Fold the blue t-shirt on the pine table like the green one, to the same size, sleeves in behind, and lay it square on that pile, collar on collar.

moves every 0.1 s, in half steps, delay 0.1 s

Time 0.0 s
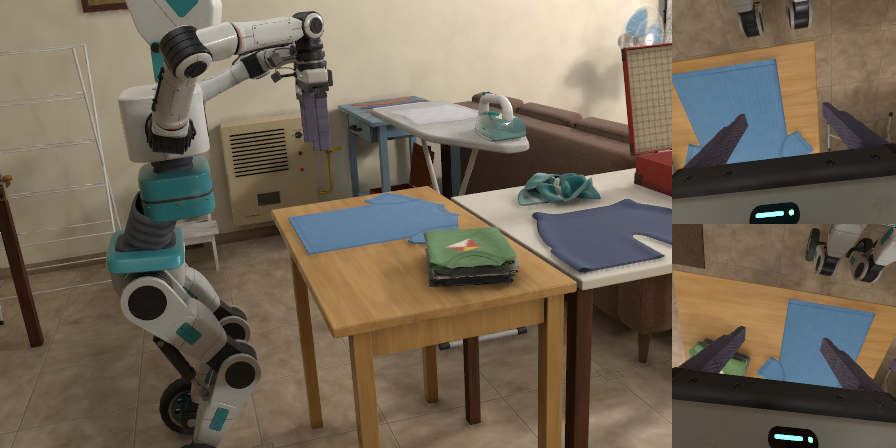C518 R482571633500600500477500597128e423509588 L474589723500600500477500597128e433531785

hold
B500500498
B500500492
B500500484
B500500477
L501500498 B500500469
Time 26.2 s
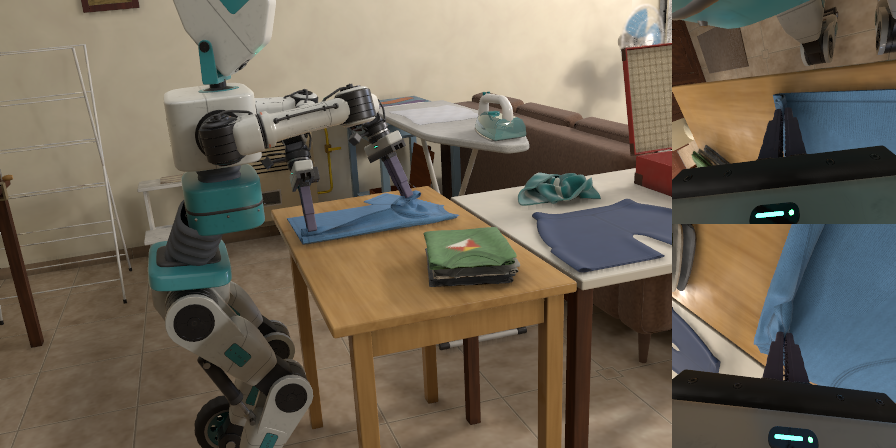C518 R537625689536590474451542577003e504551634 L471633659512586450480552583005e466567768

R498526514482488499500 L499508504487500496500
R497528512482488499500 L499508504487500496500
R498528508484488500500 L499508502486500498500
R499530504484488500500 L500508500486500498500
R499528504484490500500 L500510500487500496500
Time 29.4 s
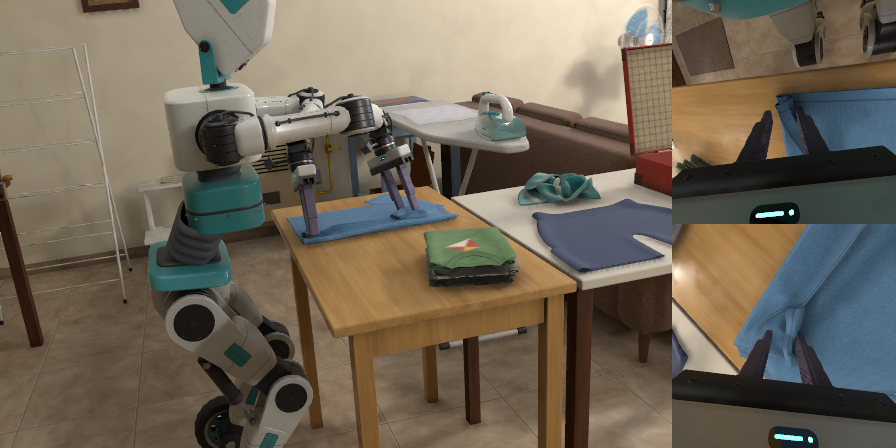C518 R538634689527594477433535565040e505556633 L472635655508593465478536591040e474563755

R494504500519500516503 L499504504525500507503
R496504501518498517500 L499504504527500507500
R496502501517498515500 L498502506526500505500
R494500500510500509500 L498502508514500502500
R491502504 L497502512504500501500
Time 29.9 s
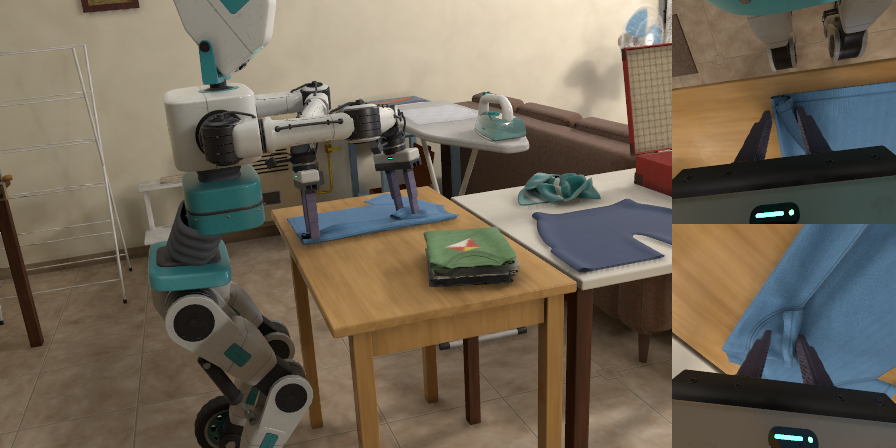C518 R537635689513599493429514569043e508558622 L472635656503599487477513596043e479557739

R489502509 L498500516
R489500511 L497500518
R486500513 L497500520
R485500517 L496502522500500500497
R485502517 L496502522
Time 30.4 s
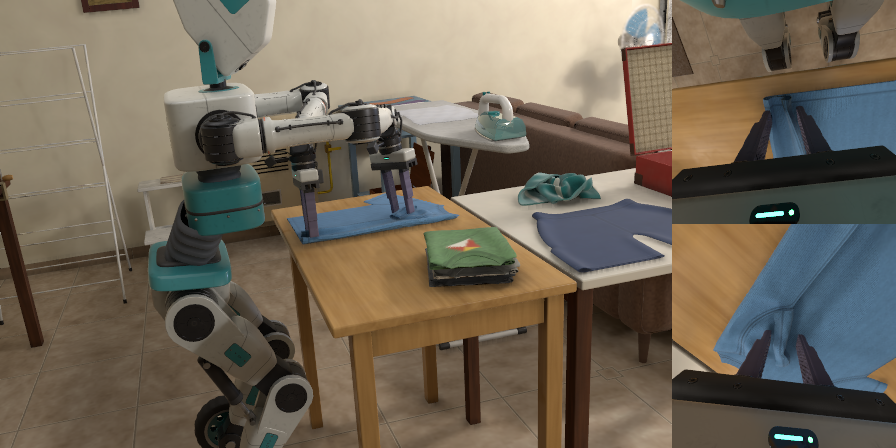C518 R533635692513599493429514569043e507559624 L471636662503599488477512597043e478557744

R485502517 L496500522
R483500516 L496500524
R483500516502500501500 L496500524
R485500517504504499500 L494500521
R485500517505506497500 L497500520
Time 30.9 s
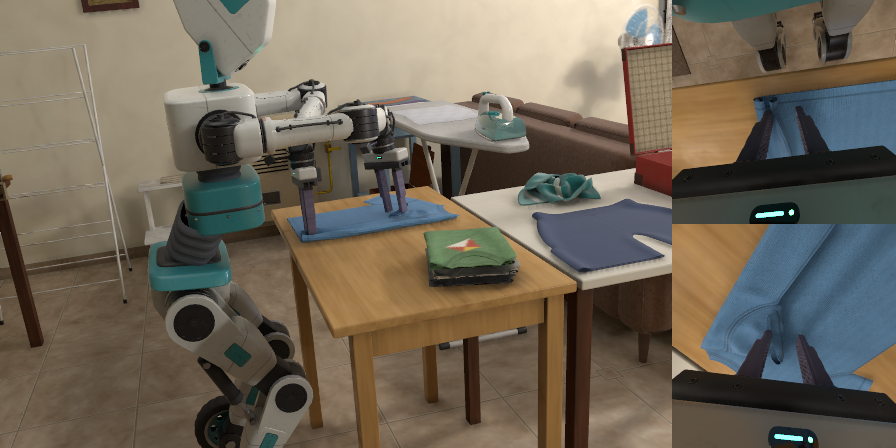C518 R529636697513599495430513570043e507559627 L469636668503599488477512596040e476557750

R483500518507508498500e501494502 L497500520
R483500518507508498500 L497500520500500500503e493492519
R483500516507508496500 L494500521
R485500517507508496500 L496500522
R490500514507508498500 L496502524
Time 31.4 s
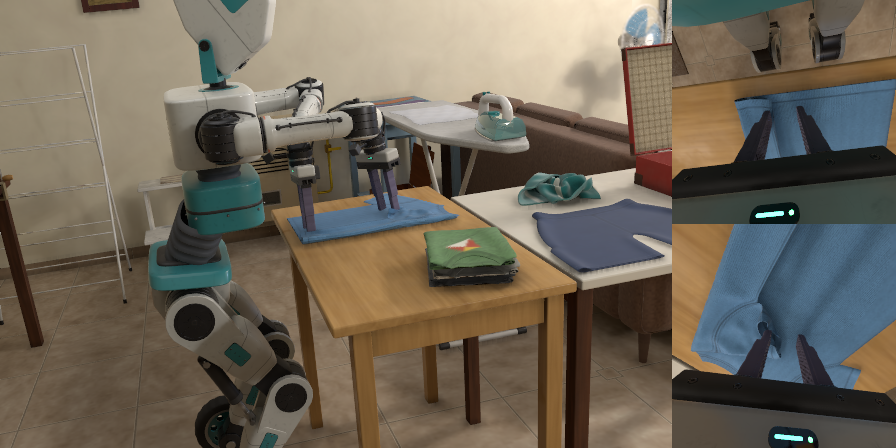C518 R524636701516599500435511575043e507558627 L468636673503599488477513596043e474556755

R492498512507508498500 L496500524
R493494509507510498500 L497494526
R496486507505512497497 L498486531
R498476508505514497500 L499476533500500500497
R498466506504514499500 L498466537
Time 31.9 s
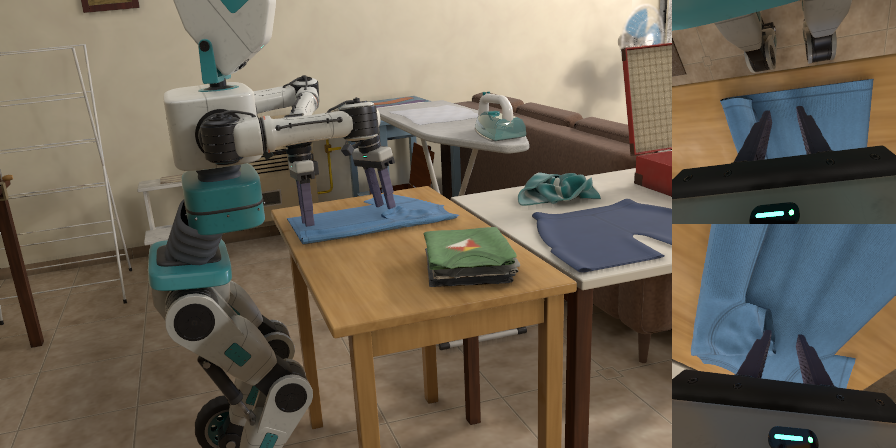C518 R523633704518598504443508582043e507558627 L467634681503599488477513596043e470555762

R499458502504514499500 L502460538
R499458502505514497500 L502460536502500501500
R499476502502508499500 L500474523
hold
hold
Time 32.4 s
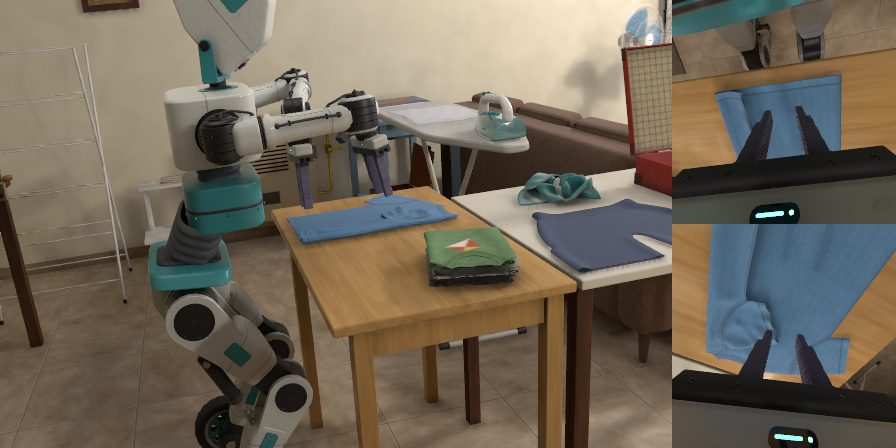C518 R522625705520598505453505588040e507554627 L467625689503599488477513597040e463550772

hold
R500500500
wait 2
R495492482499504502500 L492490543502498501500
R489486464498506506500 L483480584506496502500
R484484460500506506500 L482476597506496502500
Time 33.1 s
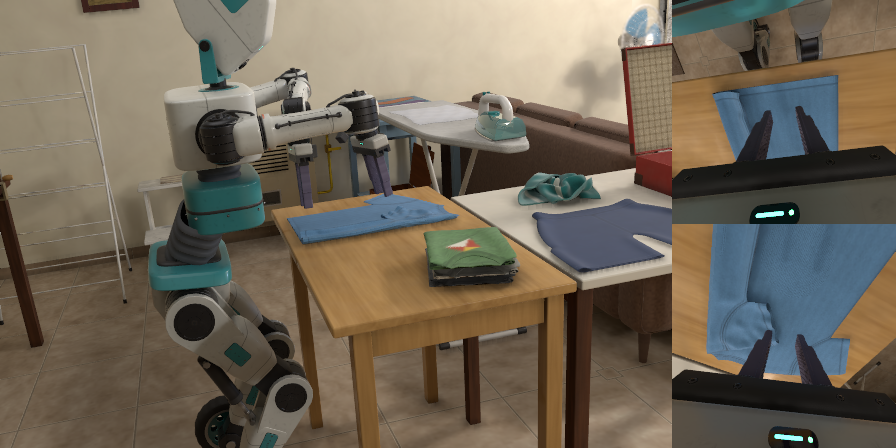C518 R522624703520598505454505588040e507553625 L467624693503599489476511596040e460549775

R481488464500506506500 L485480591506496502500e413488567
R478490467498506508500e503490474 L487482586508496502500
R473490470498506508500e502488478 L490484580508496502500
R470490473498506506500e501490480 L497488570508496502500
R467494476498506506500 L502492561507494504500
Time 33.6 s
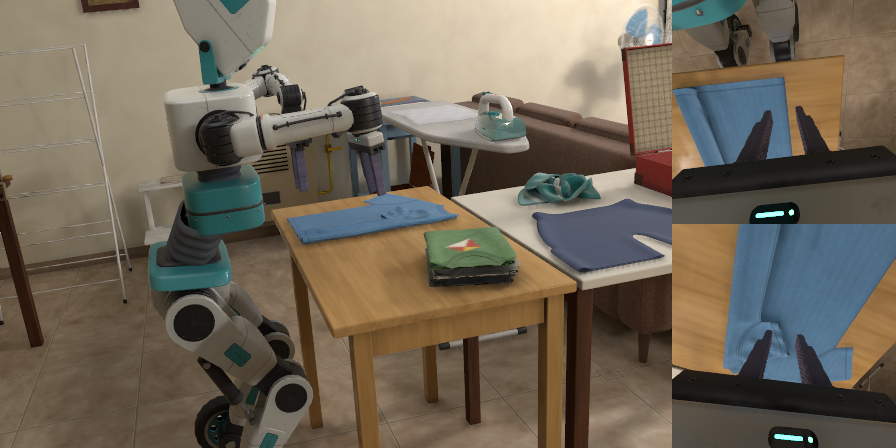C518 R516620693514599503458503591040e509551616 L463618718502600494472506596040e437547793

R464496480500508508500 L507492550507494504500
R461498483500508508497 L510496538508496502500
R456500488498506506500 L522500531506492500500
R446502491498506506496 L538502529502484501500
R436504493498506506500 L555504528500482500500
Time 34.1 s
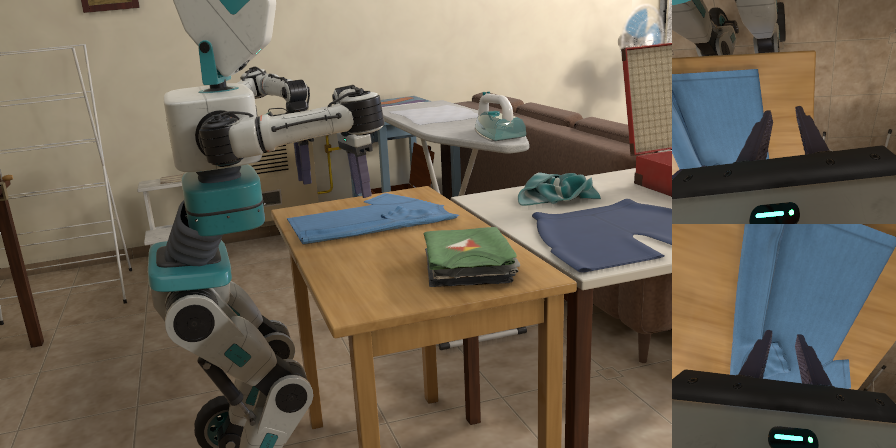C518 R504619688508600502465501594036e509551612 L467617731500600500465500594040e429548796

R429506493498508506500 L569506529502484501497
R426506496498508506500e498494516 L581508531502484501500
R423508500498506506500e498498522 L589510531501482498500
R425508502499506504500e496502530 L590512529501482498500
R430508505499508504497 L588512527501484498500e541500478
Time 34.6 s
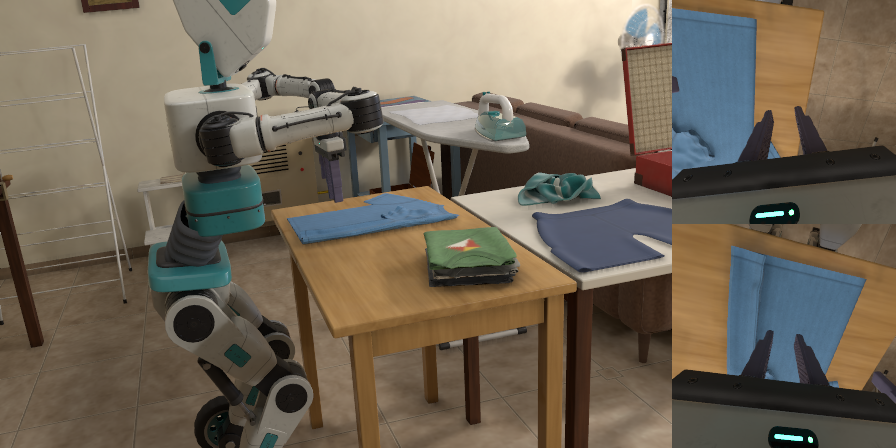C518 R486621687504600501471501596036e509551616 L486619739499600500451500587037e435549794

R442510509500508506500 L579512522501484498500e539498478
R451510513500506506500 L569512519501484498500
R459512522 L559516512501486498500
R466514532 L553516504501490496497
R470518541 L550520499501490496497
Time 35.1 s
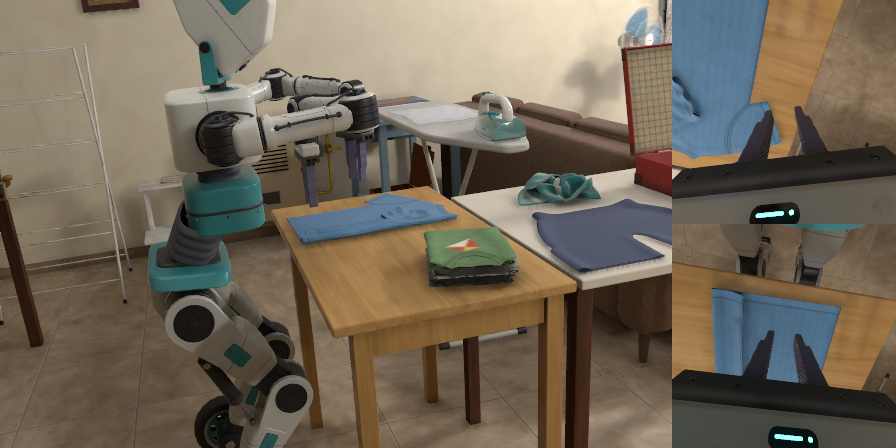C518 R470624690500600500477500597033e507552625 L506623745499600500438499579037e446550788

R470520550 L547522494501490498497
R471522552 L544524491500492500500
R472524548500500500497 L538526490501492498500
R479524540 L530526490501492498500
R483522531502500501500 L521526491501492498500
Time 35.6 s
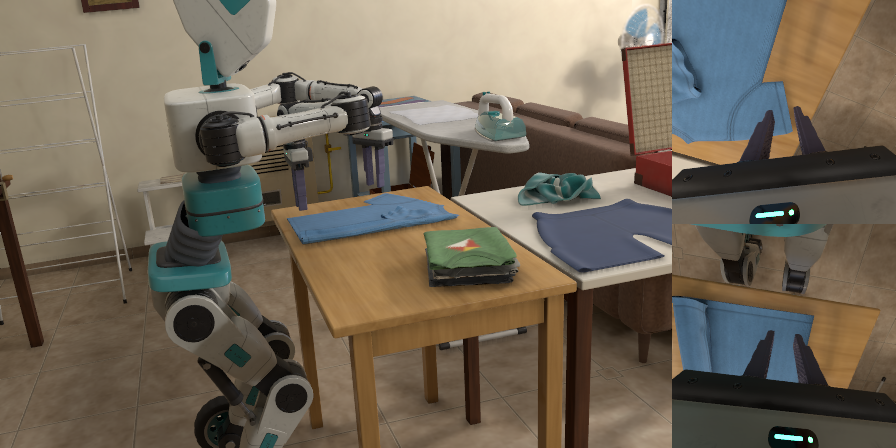C518 R462629703500600499477501597033e502556640 L519629743499600500432500573034e455554781

R488524520 L514524494
R492524512 L507526496
R494522507 L505524497e503504497
R497522503 L504520499
R499516502 L502516499
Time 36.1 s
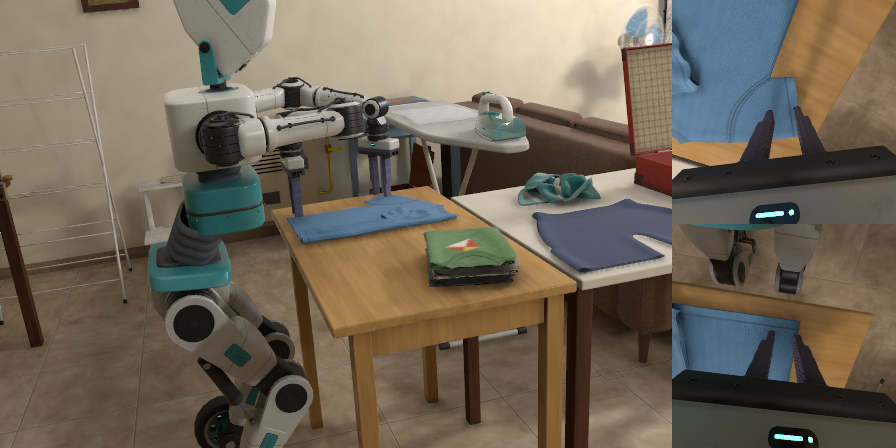C518 R459637709500600500477500597030e499560646 L523637742500600500429500571034e459557778

R500512500 L500514500
R500508500 L500508500
R500506500 L500506500
hold
hold
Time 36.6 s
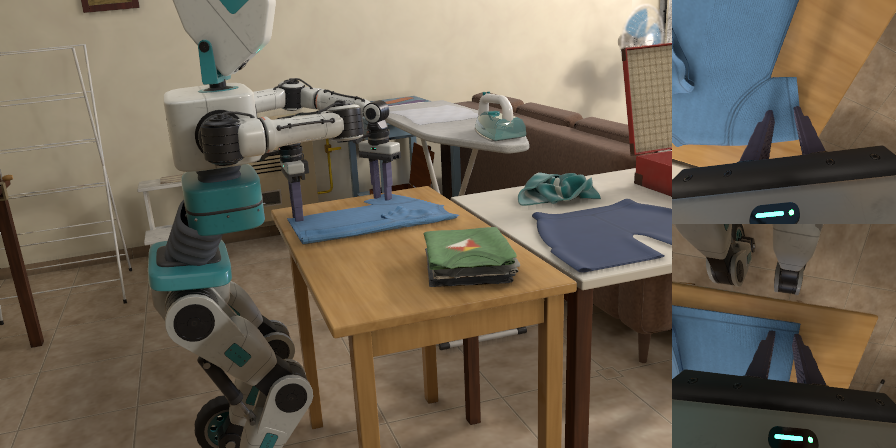C518 R459639709500600500477500597030e499561646 L523639741500600500429500571034e459558778

R501504498500500500495 L502506499500498500494
R502504494500500500490 L505506495500498500490
R502504492500500500490 L506506493
R502504492500500500490 L504506495498500499490
R502504492 L504506495498500499490
R501504496499500502492 L503506497500500500490
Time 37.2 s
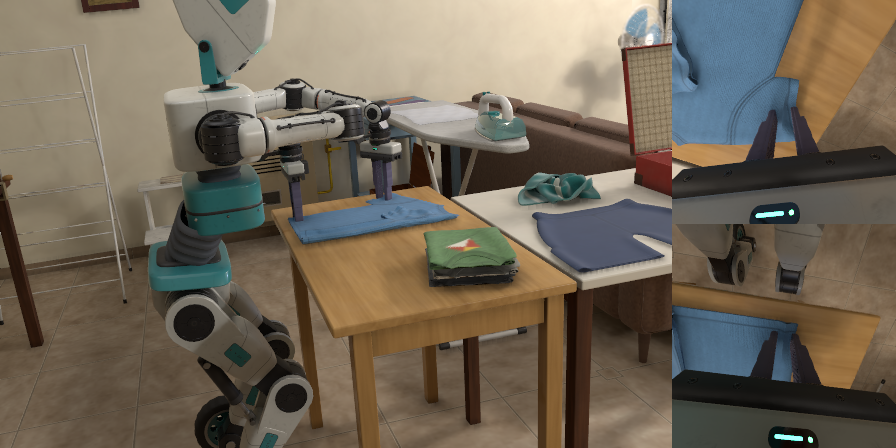C518 R459639707501600500477500597020e499561645 L524639740500600500428500570023e460558777

R502504494 L504506495
R502504494500500500497 L504506495500502500496
R502504494 L505506495
R502504494500500500497 L505506497498500501497
R502504492 L503506497
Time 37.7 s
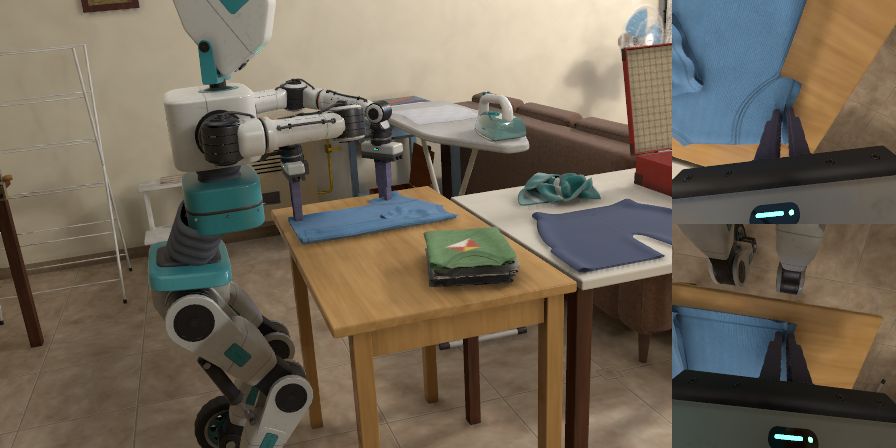C518 R459639706500600500477500597005e500561644 L525639739500600500429500570006e461558776

R502504494500500500503 L503506497500500500500
hold
R503504497
R503504497498500501495 L501506498500500500495
hold
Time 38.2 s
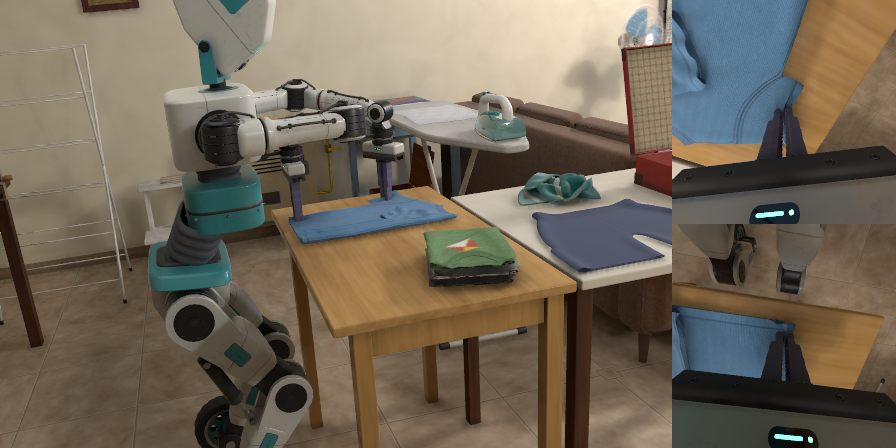C518 R459639706500600501477499597006e500561643 L526639739500600500429500570006e461558775

L500506500
R501504498
hold
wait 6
Le495522503
Re501498498 Le495536505
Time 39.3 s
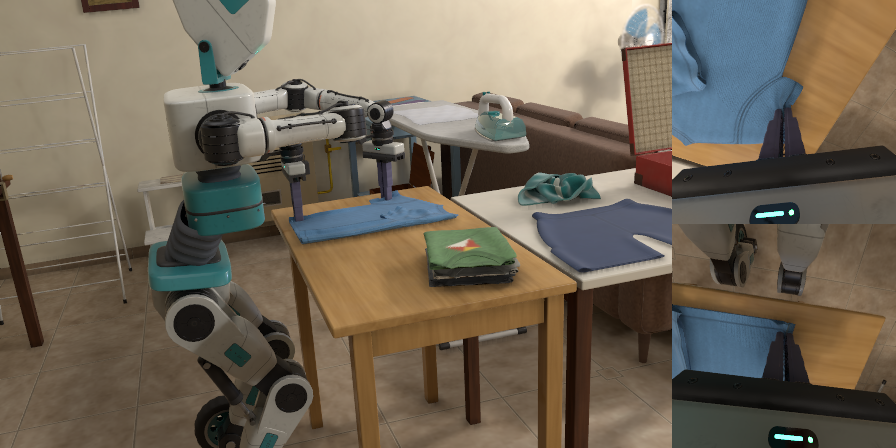C518 R459639706500600500477500597004e500561643 L526639739500600500429500570004e461558775

Le493540504
L500506500e493538502
R501500498 L501494498501504498500e493522504
R500492500 L501480496504508495500
R500488500 L501470496504512493500
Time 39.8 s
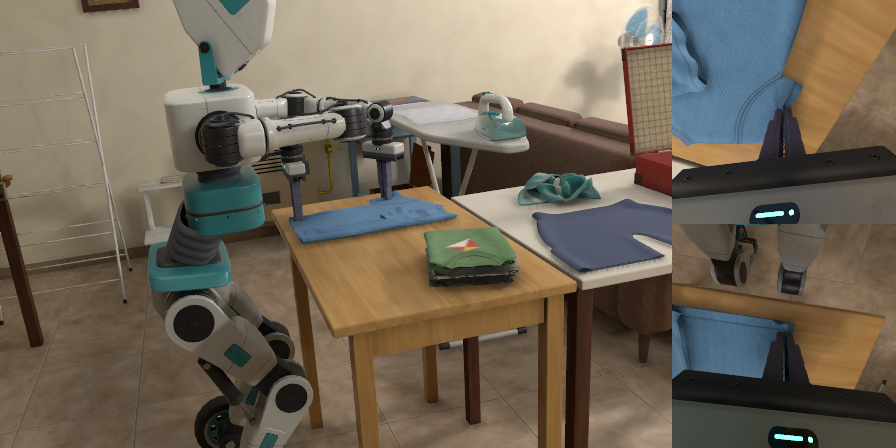C518 R459639705500600500477500597004e500561643 L526638738501600501430500572004e460566776

R501486498 L502468494505514491500
R501488496 L503470490504514493500
R501490496 L503470488504514493500
R502490494 L504472485504516493500
R502490494 L504472485504516493500
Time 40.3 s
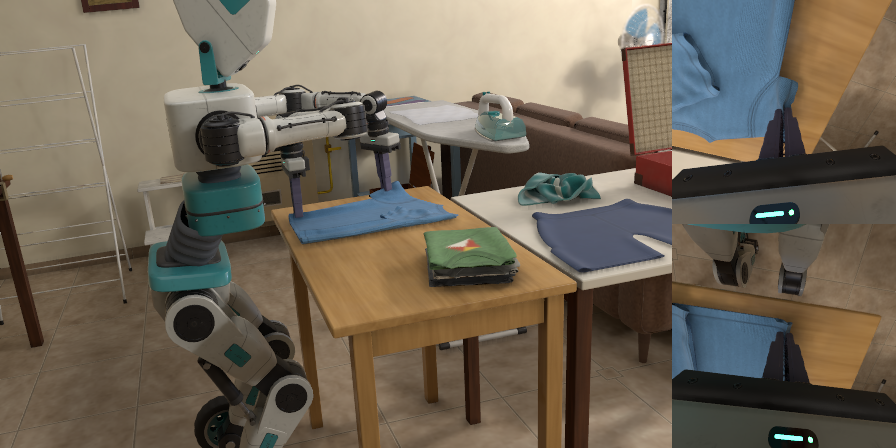C518 R460635705500600500477500597004e501559643 L526630736508600504439502579004e459563777

R502490494 L505474481504514493500
R502490492 L506476479505514491500
R502492492 L504478478505514491500
R502492492 L504478476504514493500
R503492490502500501500 L507482475504516493500
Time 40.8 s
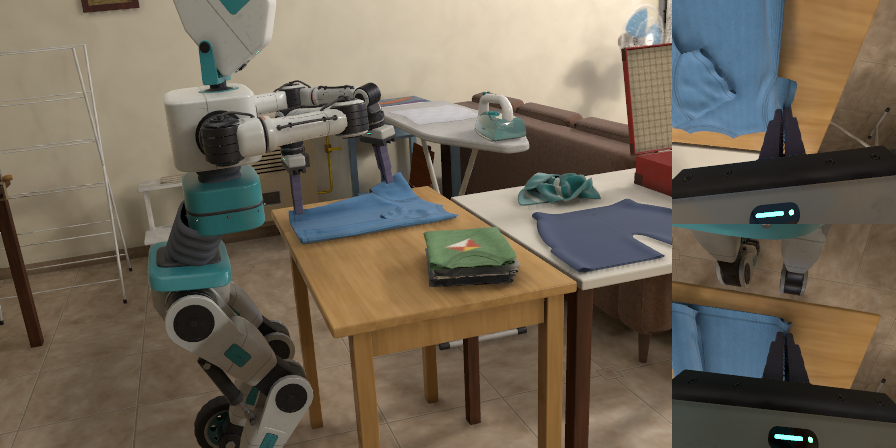C518 R460633703500600500477500597004e502558641 L528623731517598507451503587004e460560777

R503492490504500501500 L507484473504516493500
R501494490508500502500 L508484471504514493500
R503496490512500503500 L507484469505514491500
R503496488513500504500 L507488469505514491500e510484488
R503496488513500504500 L509490469504514493500e510488488
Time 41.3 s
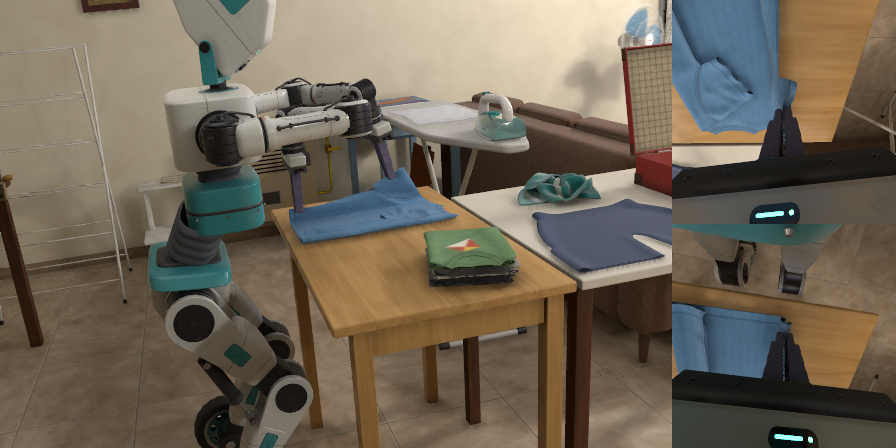C518 R461631700498600507477493597004e505558632 L530617722527596508466502594004e463557773

R503498490513500504500 L507492469504516493500
R501498488513500504500 L507496469504516493500
R501498488513500504500 L509496467507514496500
R503500488513500504500 L507498467513512504500
R503500488513500504500 L509502469517510507500
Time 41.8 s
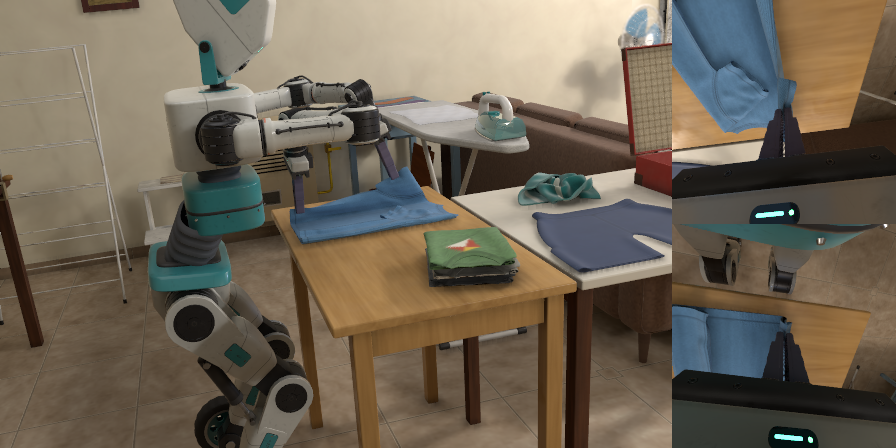C518 R462630697495598520477479595004e508561620 L532616713532594510479497598004e468555767

R503502488513500504500 L509504469516510509500
R503502490513500504500 L507504469516512509500
R503502490513500504500e502510457 L507506469517512507500
R501504490514500502500e502506455 L508510471517512507500
R501504490514500502500e501514452 L507512473515512506500
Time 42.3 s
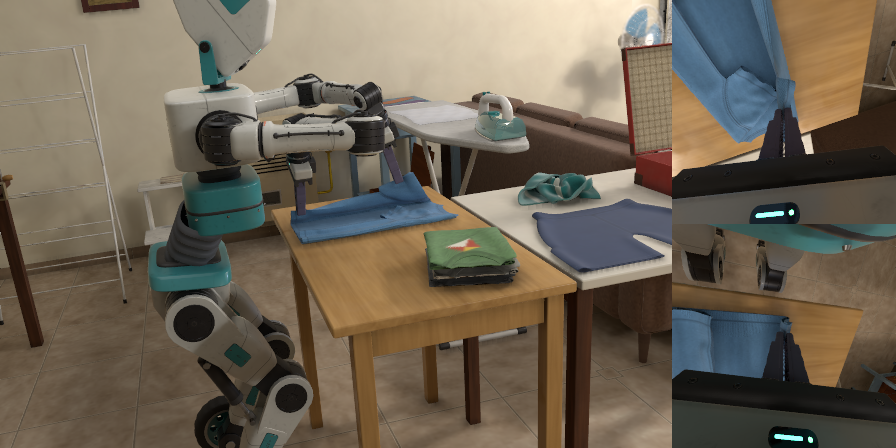C518 R462630694492594533478466592004e509564608 L534617705526594522490480597004e475554751

R503504490513500504500 L506512472514512508500
R502506492513500504500 L505514474516512509500
R502506492513500504500 L504516476517512507500
R502506492513500504500 L506520479517512507500
R502508494515500504500 L505520481517512507500
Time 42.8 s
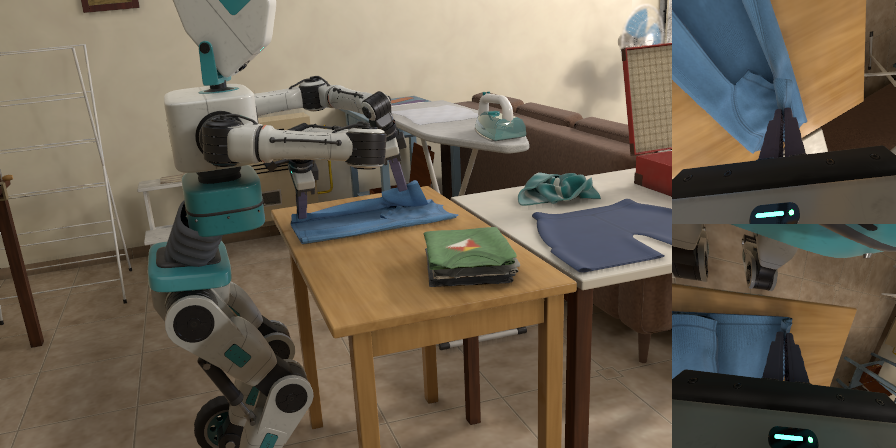C518 R463632691489589545479454586004e508569595 L535621698522592533503465594004e479555736

R500508494515500504500 L505520483517510507500
R502508494513500504500 L504522487514510508500
R501508496513500504500 L503522488514512508500
R501508498514500502500 L503524490517512507500e501506452
R501508496514500502500 L500524492517512507500
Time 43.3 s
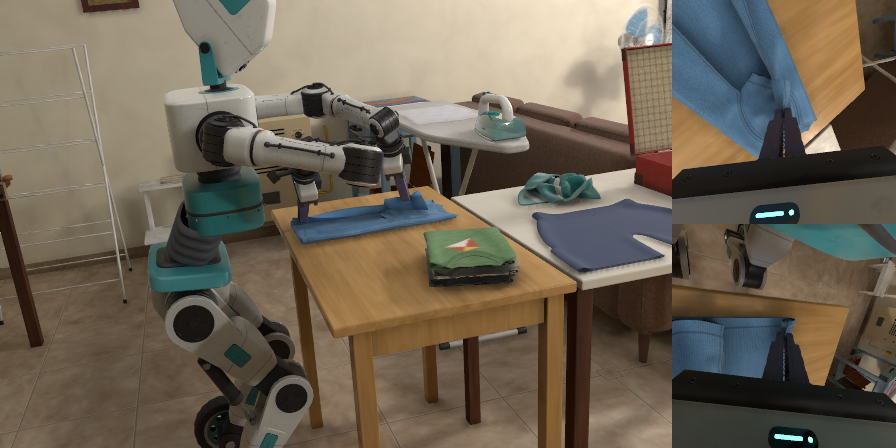C518 R463634690486581557481442579004e504575583 L537627694519587545516452586004e480558722

R501510498513500504500 L502524494516512509500
R500510500513500504500 L501524498516512509500
R500506500510500503500 L501516498511508505500
L501506498
hold
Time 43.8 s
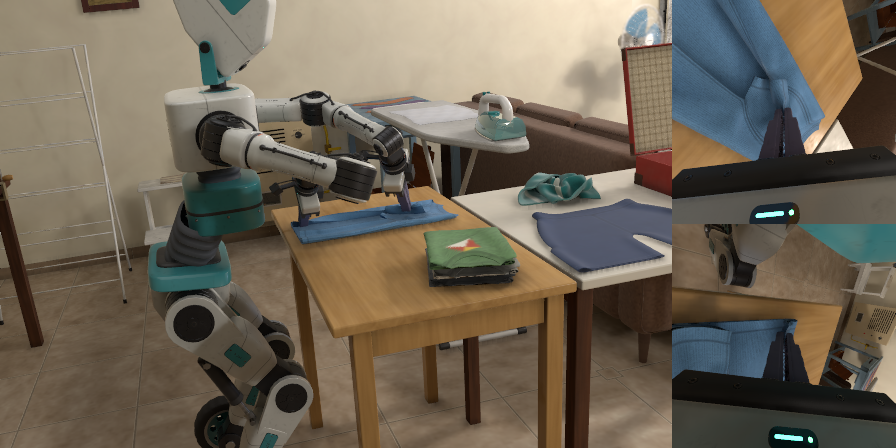C518 R463636690484574565483433572004e500579576 L537633692518582555527442577004e480561714

hold
R499498502500500500510 L501498502500500500510
R498494506500500500516 L502496507500500500516
R498494508 L502494509
R498494506500500500525 L502494507500500500525
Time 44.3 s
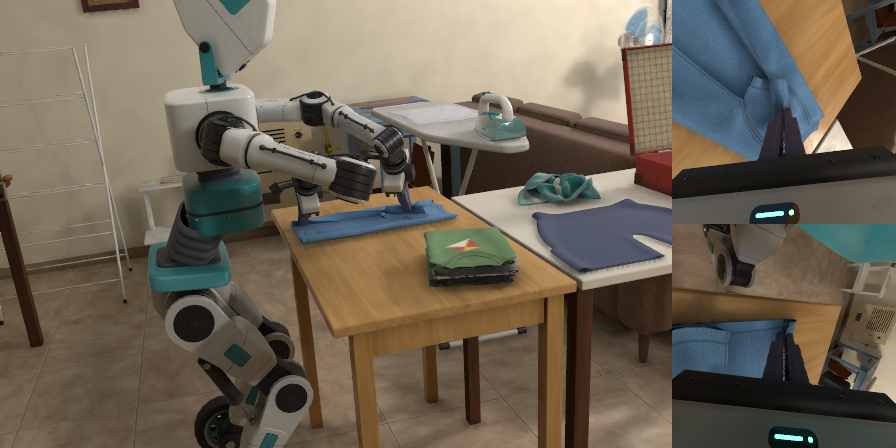C518 R463635690484574565483433572004e500579577 L537632693518582554527443577005e480561715

R498494506 L502496507
R498496506500500500504 L502496507500500500503
R500496506 L503496505
R501498504498500499503 L501496504499500502503
R498498506490500497500 L499498504493500502500
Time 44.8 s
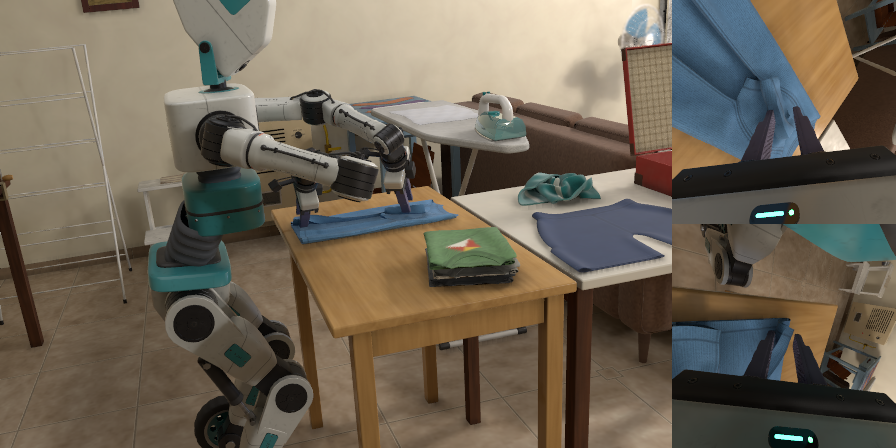C518 R463634692484575565482433572035e501579579 L538631695518582554527443577035e480560716

R498500508481500495500e525478559 L498502506487500503503
R498502508475500493500e530468573 L496502507484500504500
R498502506474500495505 L495502505482500503500
R499502504474500495500 L495502503482502503500
R499502502475500493500 L496504501482502503503
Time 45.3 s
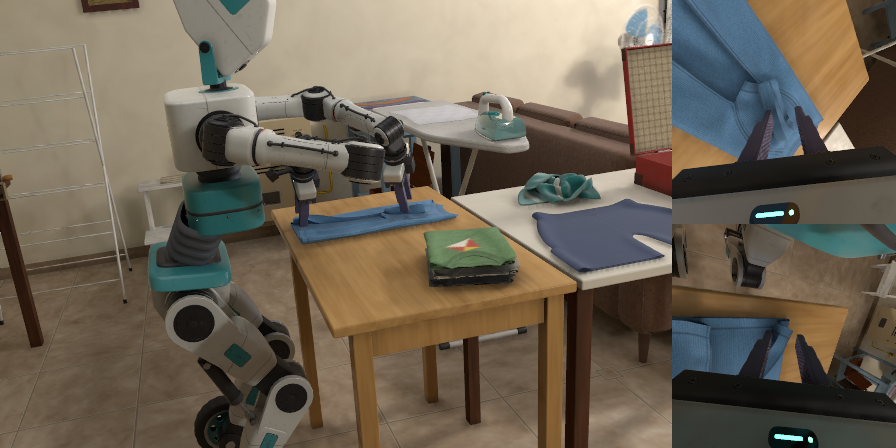C518 R462634694488585551480448583040e507573593 L537631696516588544528453583038e480559725

R500502500475500493500 L496504501480500505500
R500504500473500493500 L496504499476500506500
R501504498472500494500 L498504499474502505500
R501504496472500494503 L496504499474502505500
R502504494473500493500 L497504497474500505500
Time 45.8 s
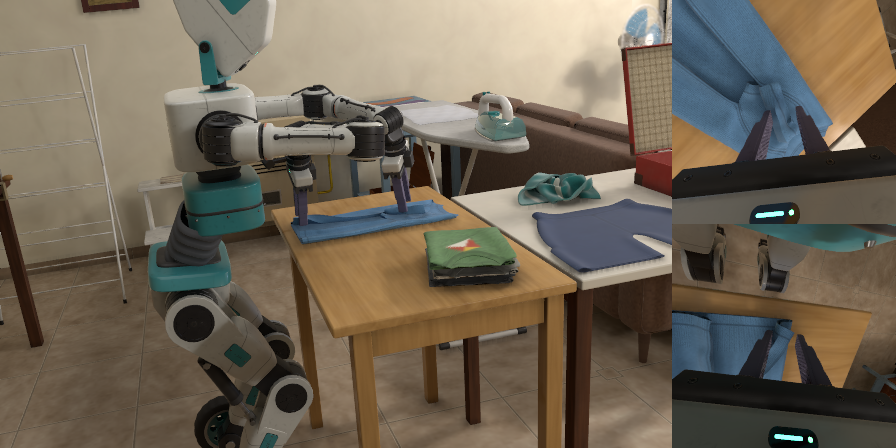C518 R462635693494597525477474594040e509565616 L536632697512597522531475592041e479561740

R502502494475500493500 L497504497474500505500
R502500492483500495500 L495502495
R503500488490500497496 L496500493496500501500
R504500485494500498500 L494500486
R504500485494500498494 L494502486500500500497
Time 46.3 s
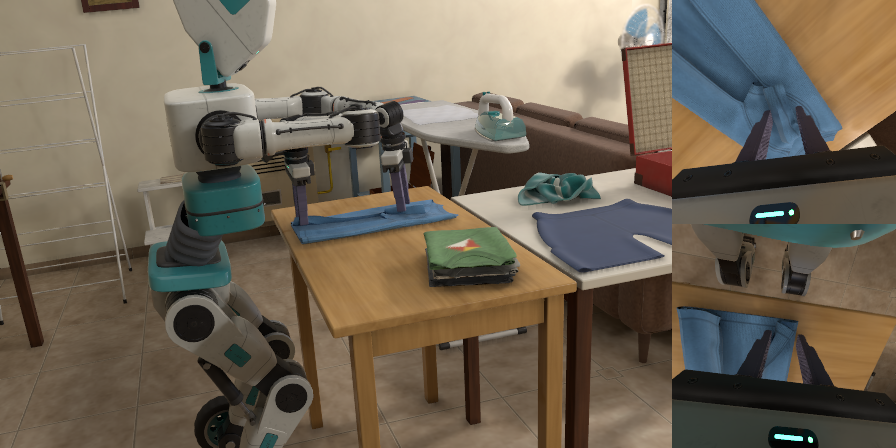C518 R463635691498600508477491597043e507561625 L535633695510599508532490594041e477563745

R504500485494500498500 L494502484
R505500481496500499500 L495500482e503494488
R508500479496500499500 L495500480e504494487
R507500481494500498497 L495500480e504496487
R505500481494500498500 L493502481
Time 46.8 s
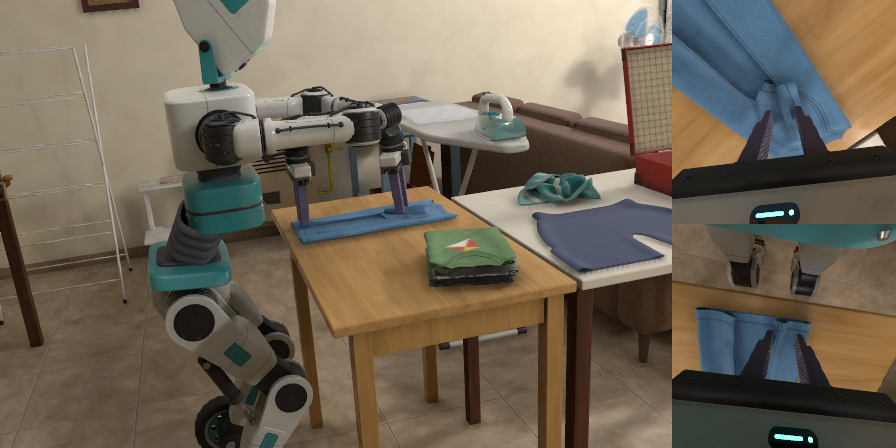C518 R464635687499600504477496597037e508560623 L533633690510599508532490594038e478562742

R505498481494500498497 L493500481500500500496
R505498481494500498500 L493498479499496498500
R505500481494500498497 L494500478497494495500
R505500483494500500500 L494500478495492495500
R505500483494500500497e499490496 L492500477495492495495
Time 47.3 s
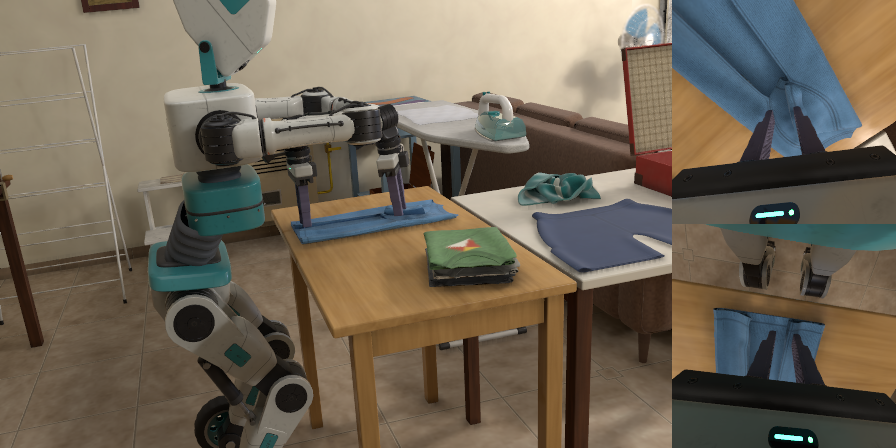C518 R466635681501600498477502597028e508559621 L531633685511599507530490595034e479562740

R507500483494500498500 L494500478497492495500
R505500481494500498497 L494500478497492495500
R505498481494500498500 L495500482497492495500
R507498483 L497500487495492495500
R504494485500500500500 L498494491497490497500
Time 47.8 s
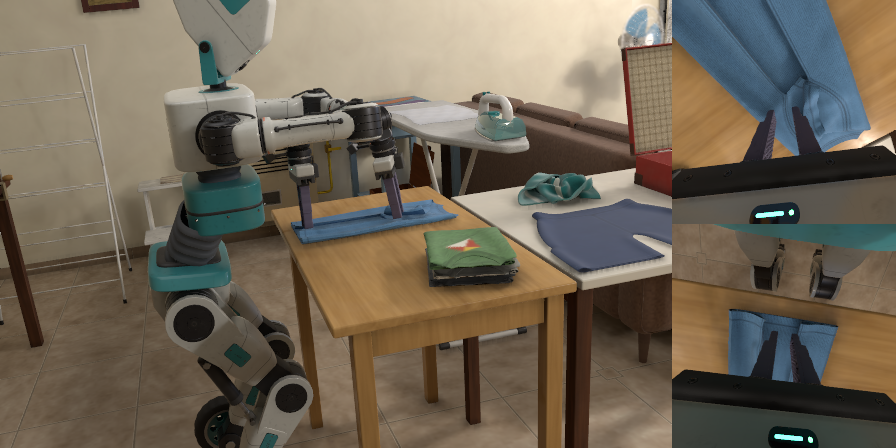C518 R468635676502600493476508597022e509557619 L530633678516599505521492598029e479563739

R504486485504500501503 L500486494499486498497
R507476483506500502500 L500476494497486495500
R505468483508500502504 L502468494497486495500
R504462485508500502500 L501460498499486498500
R506462487506500502500 L501460498499486498500
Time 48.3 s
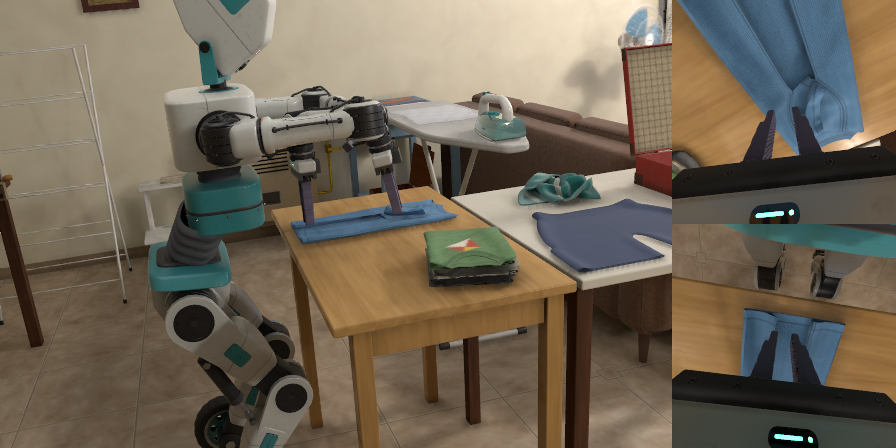C518 R469630672501600497476503597022e509555611 L529628677520598504509494599029e479561739

R504476493 L501476498
L500492500500498500500
R500500500500500500500
hold
hold
hold
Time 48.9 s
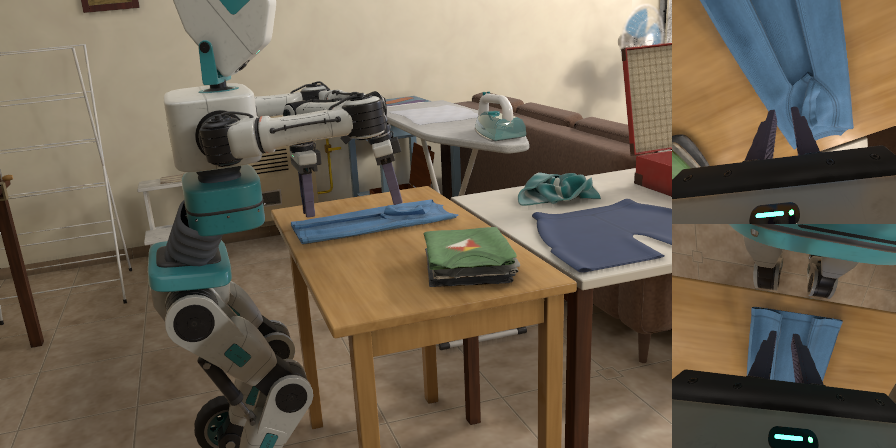C518 R470624670500600500477500597026e509552606 L529622676520598505502494600026e479559739

R505496483500496500500 L507502521495504505507
R510494465500492500500 L514504539492508508514e492502537
R511492461500492500500 L517504544491508510500
R509492461500492500500 L514506539491508510520
R511492461500492500500 L511508534491508510500
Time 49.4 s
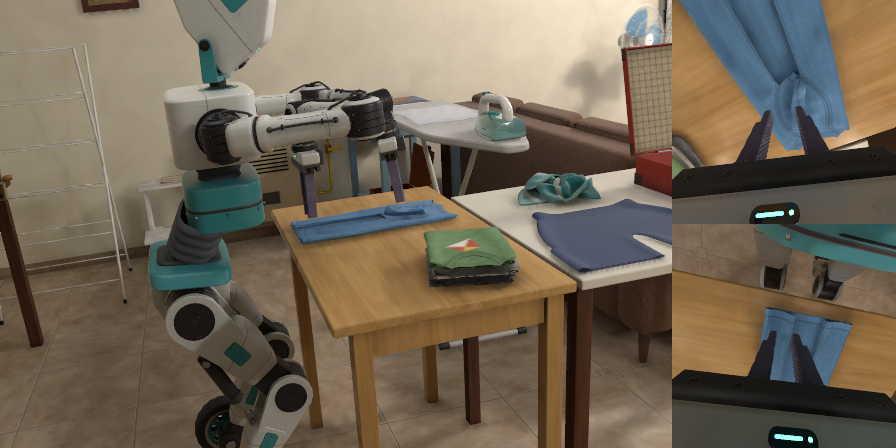C518 R472623662500600501471499596026e508552596 L533623685513599497508502600046e477560746

R512492464498492499503 L510508530491508510506
R512492464498492499500 L508510523491508510500
R510494463500492500500 L504512516492508508500
R512494464500492500500 L502518509495506505500
R512494464498492499500 L503524505
